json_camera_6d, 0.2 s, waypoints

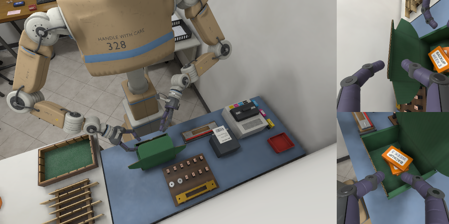R -157 158 869, 74 43 52, -13 85 -52, 27, tips 0 -22 146, 0 22 147. L -25 74 774, -34 93 -13, -30 2 95, 28, tips 0 23 146, 0 -22 146. Base. Camera 941, 0 -52 -85
{"right": {"position": [-0.157, 0.158, 0.869], "rotation": [0.658, -0.318, -0.682, -0.128, 0.846, -0.517], "gripper": 0.027, "thumb": [0.000, -0.022, 0.146], "index": [0.000, 0.022, 0.147]}, "left": {"position": [-0.025, 0.074, 0.774], "rotation": [-0.891, -0.365, -0.268, -0.296, 0.021, 0.955], "gripper": 0.028, "thumb": [0.000, 0.023, 0.146], "index": [0.000, -0.022, 0.146]}, "base": [0.000, 0.000, 0.000]}

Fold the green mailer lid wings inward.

{"right": {"position": [-0.180, 0.176, 0.829], "rotation": [0.655, -0.320, -0.684, -0.136, 0.841, -0.524], "gripper": 0.027, "thumb": [0.000, -0.022, 0.146], "index": [0.000, 0.022, 0.147]}, "left": {"position": [0.010, 0.073, 0.776], "rotation": [-0.809, -0.290, -0.511, -0.473, -0.194, 0.859], "gripper": 0.028, "thumb": [0.000, 0.023, 0.146], "index": [0.000, -0.022, 0.146]}, "base": [0.000, 0.000, 0.000]}
